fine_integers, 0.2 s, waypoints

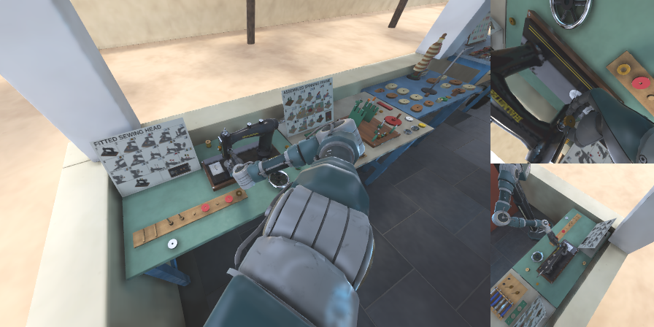R 445 -501 185, 86 -51 0, -9 -16 -98, 17, tips 14 29 124, 23 61 125, 6 62 125, -10 40 61, -21 40 55. Base. Head -57 50. Camera 94 -71 797, 35 -53 -77, -84 -55 0
44460,-50059,18482,-10841,15396,-17176,1744,1397,2923,12390,2336,6132,12507,609,6202,12541,-1007,3992,6137,-2082,3957,5530,0,0,0,-9904,8750

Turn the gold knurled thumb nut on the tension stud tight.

44449,-50195,18569,-7489,16129,-14661,243,1694,4909,11755,2189,5209,12216,588,5073,12109,-1007,4041,5846,-2024,4000,5425,8,-18,0,-9899,8747
